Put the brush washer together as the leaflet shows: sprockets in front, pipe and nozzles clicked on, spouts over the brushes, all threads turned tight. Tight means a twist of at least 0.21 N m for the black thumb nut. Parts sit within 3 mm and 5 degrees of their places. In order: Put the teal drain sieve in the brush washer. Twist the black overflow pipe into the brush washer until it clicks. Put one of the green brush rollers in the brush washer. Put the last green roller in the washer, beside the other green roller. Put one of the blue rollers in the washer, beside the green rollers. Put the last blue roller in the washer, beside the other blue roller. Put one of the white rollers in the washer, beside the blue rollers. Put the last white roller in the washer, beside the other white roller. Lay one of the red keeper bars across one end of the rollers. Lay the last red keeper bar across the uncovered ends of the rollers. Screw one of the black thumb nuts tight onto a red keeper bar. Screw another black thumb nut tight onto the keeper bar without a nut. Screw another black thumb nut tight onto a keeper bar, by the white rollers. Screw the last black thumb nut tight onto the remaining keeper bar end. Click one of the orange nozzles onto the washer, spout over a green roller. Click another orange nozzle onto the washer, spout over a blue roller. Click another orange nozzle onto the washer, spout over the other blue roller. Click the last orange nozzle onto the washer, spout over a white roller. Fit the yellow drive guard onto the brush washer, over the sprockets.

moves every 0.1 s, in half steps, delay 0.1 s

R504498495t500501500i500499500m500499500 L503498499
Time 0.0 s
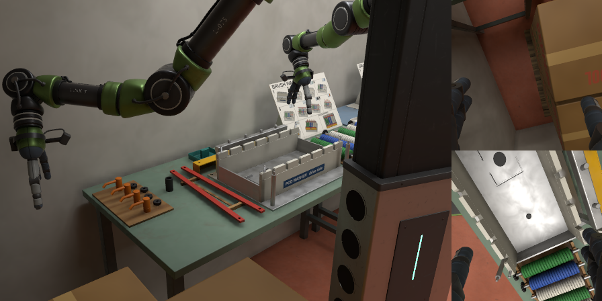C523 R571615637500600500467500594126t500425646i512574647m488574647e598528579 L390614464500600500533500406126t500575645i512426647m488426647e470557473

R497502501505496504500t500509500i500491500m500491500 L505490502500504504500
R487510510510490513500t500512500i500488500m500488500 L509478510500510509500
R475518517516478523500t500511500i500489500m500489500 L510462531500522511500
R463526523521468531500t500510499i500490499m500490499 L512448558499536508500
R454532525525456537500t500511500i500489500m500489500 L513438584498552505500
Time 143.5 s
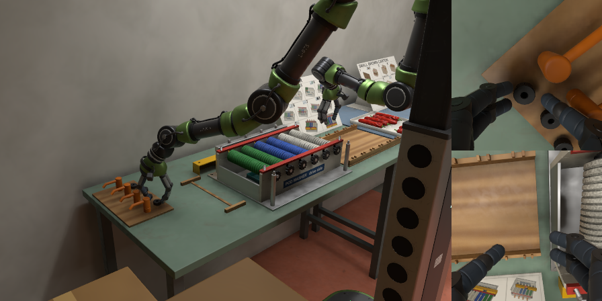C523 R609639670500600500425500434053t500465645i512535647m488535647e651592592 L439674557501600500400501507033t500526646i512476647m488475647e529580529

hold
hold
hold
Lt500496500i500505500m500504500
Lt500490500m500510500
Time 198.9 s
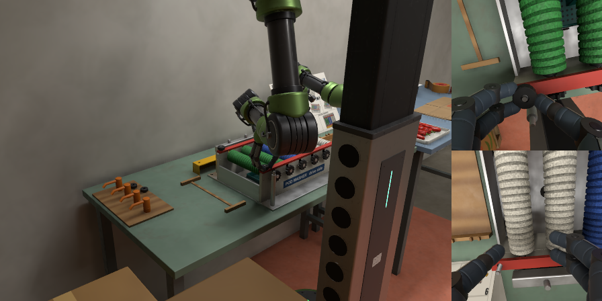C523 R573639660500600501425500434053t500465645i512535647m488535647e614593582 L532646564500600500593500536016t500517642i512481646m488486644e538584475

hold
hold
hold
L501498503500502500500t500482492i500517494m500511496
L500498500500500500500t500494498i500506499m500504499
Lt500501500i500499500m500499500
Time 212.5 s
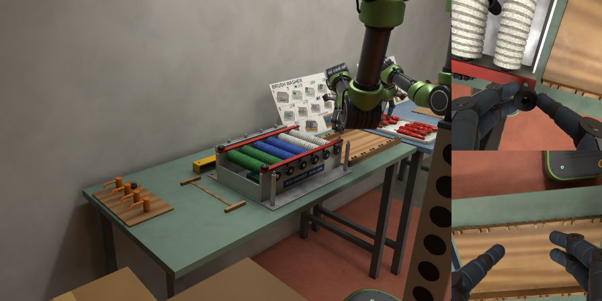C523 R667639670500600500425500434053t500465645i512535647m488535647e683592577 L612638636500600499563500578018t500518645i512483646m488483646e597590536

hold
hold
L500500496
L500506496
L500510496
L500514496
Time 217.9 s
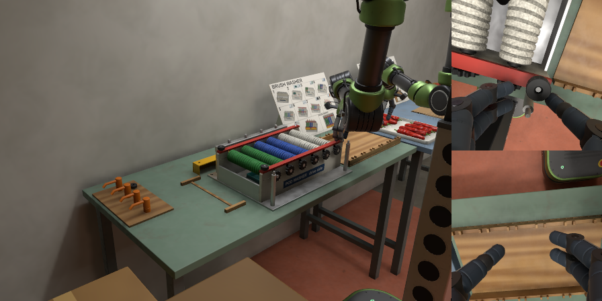C523 R668639670500600500425500434053t500465645i512535647m488535647e684592577 L614645628496600495563506578038t500531647i512476647m488477646e598592529

L438502492t500494499m500499500
L445502521
L458500545t500497499
L490500557
L517500556t500505501
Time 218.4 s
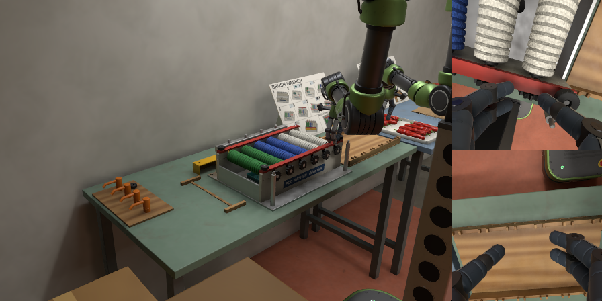C523 R667639670500600500425500434053t500465645i512535647m488535647e683592577 L604645628497600495563506577026t500519644i512476647m488476647e596591532

L543500536t500508502
L558500517t500512503
L557502504506500496500t500514504
L549504498508502492500t500511503
L526502501510502493500
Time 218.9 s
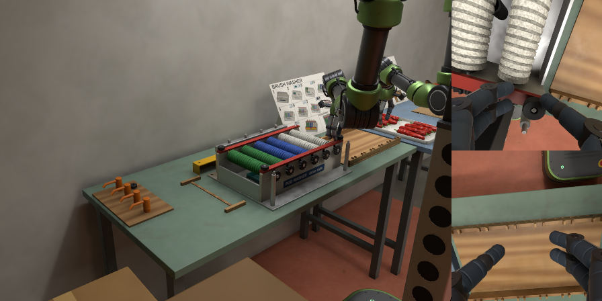C523 R667639670500600500425500434053t500465645i512535647m488535647e683592577 L611645635498600496562504578035t500528646i512476647m488476647e597590536

Lt500498499
Lt500495499
hold
L498500499
hold
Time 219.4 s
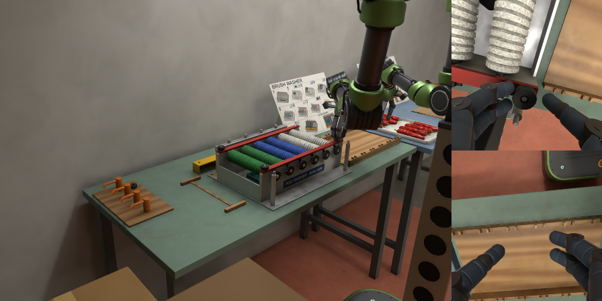C523 R667639670500600500425500434053t500465645i512535647m488535647e683592577 L613646636500600500563500578033t500526646i512476647m488476647e597590536

L501498494499500502500
L497496492493500506500
L501496478491498509500
L509498460
L507500444
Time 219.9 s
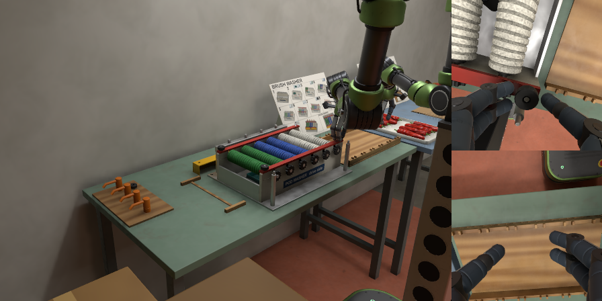C523 R667639670500600500425500434053t500465645i512535647m488535647e683592577 L613645634497600497563504578032t500526646i512476647m488476647e598591535

L494500438
L469500451t500498499
L446498474
L441498505t500498499
L449498532500500500500
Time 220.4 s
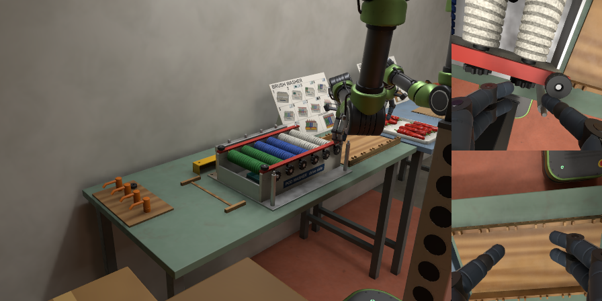C523 R667639670500600500425500434053t500465645i512535647m488535647e683592577 L609646625496600496563506578032t500525645i512476647m488476647e597592527

L472500553
L502500560
L529500548t500507502
L551500527t500510503
L562500494t500513504
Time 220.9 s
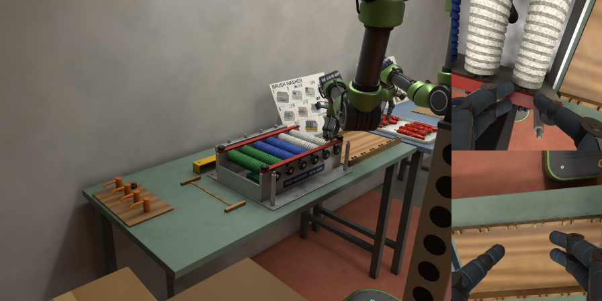C523 R666639670500600500425500434053t500465645i512535647m488535647e683592577 L605645634496600496562506578024t500517643i512476647m488476647e597590536

L563500462t500512503
L542502440t500506501
L506500437t500501500
L470500454t500497500
L444500478t500495499
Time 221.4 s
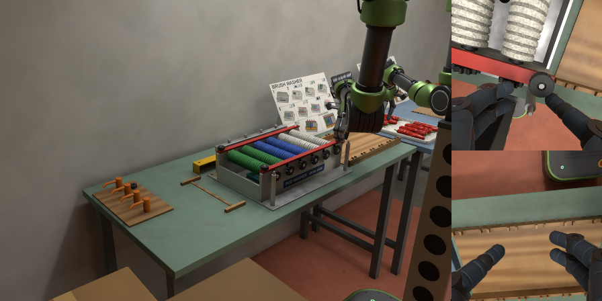C523 R668639669500600500425500434053t500465645i512535647m488535647e684592577 L613645627496600496562506578038t500531647i512476647m488476647e597592529

L442500507t500495499
L450498535t500495499
L474498554
L503500558
L529500548t500506501
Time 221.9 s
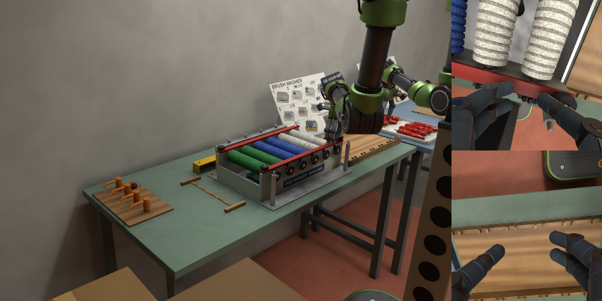C523 R667639670500600500425500434053t500465645i512535647m488535647e683592577 L604645629496600496563506578025t500518644i512476647m488476647e596591533

L551500527t500510502
L559502511503500497500t500512503
L554504502508502492500t500512503
L536506498510502493500t500506501
Lt500501500
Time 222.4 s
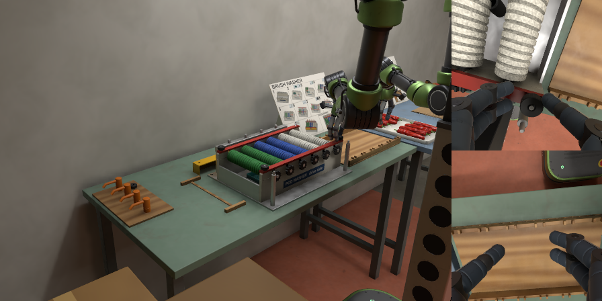C523 R667639670500600500425500434053t500465645i512535647m488535647e684592577 L612646635498600498563503578035t500529646i512476647m488476647e597591536

L504502502504500495500t500497499
Lt500496499
Lt500496500
Lt500498500
L500500496499500502500
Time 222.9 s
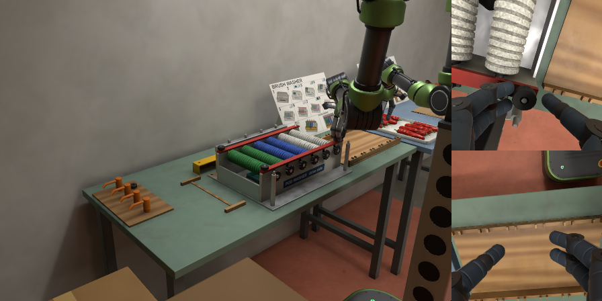C523 R667639670500600500425500434053t500465645i512535647m488535647e683592577 L613646636500600500563500578032t500526646i512477646m488476647e597591535

L499498493494500504500i500499501
L497496488490500509500
L504494471
L511496450
L503496440
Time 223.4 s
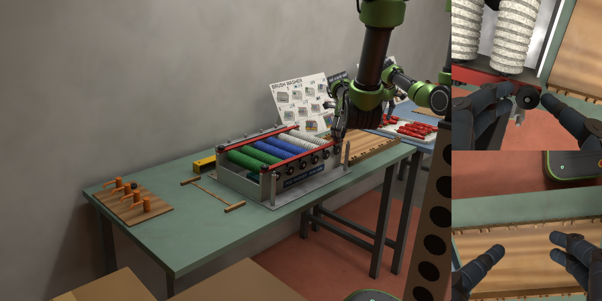C523 R667639670500600500425500434053t500465645i512535647m488535647e683592577 L613646633497600496562505578033t500526646i512476647m488476647e598591534

L483498440
L455498463t500498500
L439500489
L436498522499500502500
L441500548499500502500
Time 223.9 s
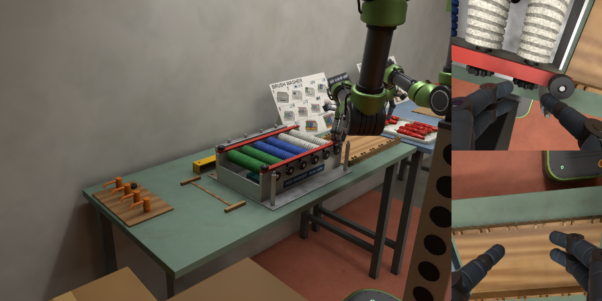C523 R667639669500600500425500434053t500465645i512535647m488535647e683592577 L608645625496600496563506578029t500522645i512476647m488476647e596592528

L479500567
L520500572500500500500t500504500
L554500546506500496500
L568502515510500493500t500501500
L555502494510500491500
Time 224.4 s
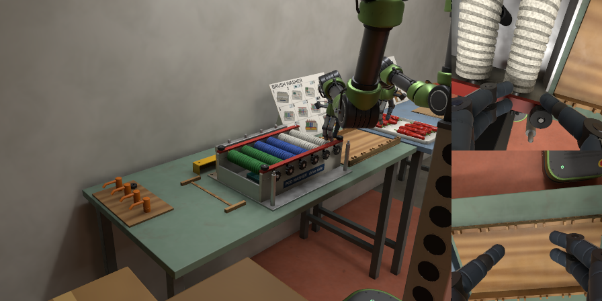C523 R667639670500600500425500434053t500465645i512535647m488535647e683592577 L607646637497600496563505577032t500525645i512476647m488476647e597590538

hold
hold
L502502496i500500499
hold
hold
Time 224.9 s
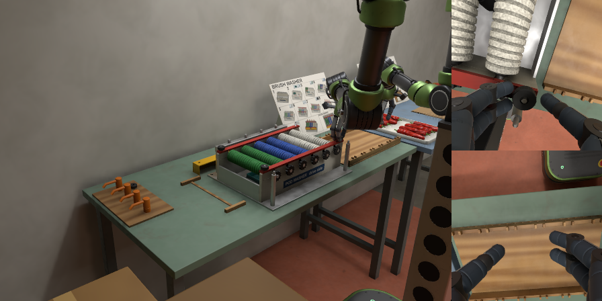C523 R667639670500600500425500434053t500465645i512535647m488535647e683592577 L613646636500600500563500578032t500525645i512476646m488476646e597590536

L499502497500460500500i500501500
L499502497502428501500t500496500i500503500m500504500
L499502497502428501500t500495500i500509500
Lt500495500i500503501m500505500
Lt500495500i500503501m500504500
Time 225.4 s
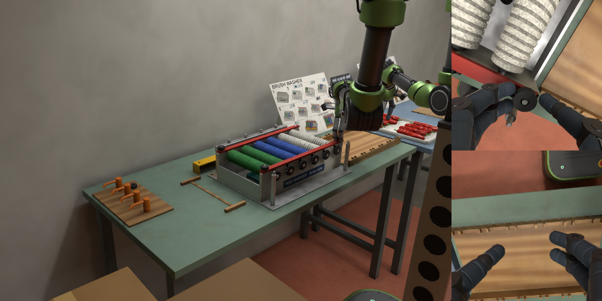C523 R667639670500600500425500434053t500465645i512535647m488535647e683592577 L612646636500600500537501593025t500522645i512481646m488479646e598591533

L501502498500496500500t500495500i500497501m500504500
Lt500495498i500503499m500504499
L501502498500504500500t500484493i500512496m500513495
L501502498500506500500t500475487i500521492m500521491
L501500498500514500500t500475487i500522492m500522491
